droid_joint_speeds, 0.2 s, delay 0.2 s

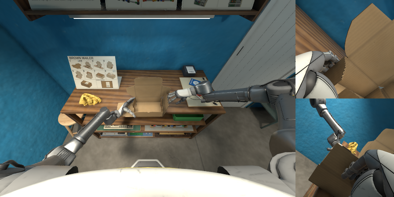R joints 61 60 -106 81 -1 43 52, 572 -205 918, 0 35 -94, 0 94 35, 62, tips 13 20 136, 24 95 139, 6 103 136, -11 106 131. L joints 11 29 -27 82 131 -31 -16, 569 91 861, -1 -100 -8, -100 1 1, 104, tips 6 33 120, 26 -133 120, 7 -132 123, -11 -132 120. Torso joints 854. Base. Head 0 52. Camera 129 0 1546, 61 0 -79, 0 -100 0

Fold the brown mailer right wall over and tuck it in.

[-0.24, -0.18, 0.21, -0.24, 0.24, 0.37, -0.24, 0.35, -0.011, -0.185, 0.021, 0.004, 0.088, -0.003, 0.000, 0.026, 0.001, 0.000, -0.032, 0.000, 0.00, 0.00, 0.00, 0.00, 0.00, 0.00, 0.00, 0.00, 0.000, 0.000, 0.000, 0.000, 0.000, 0.000, 0.000, 0.000, 0.000, 0.000, 0.000, 0.000, 0.000, 0.000, 0.000, 0.00, 0.00, 0.00]
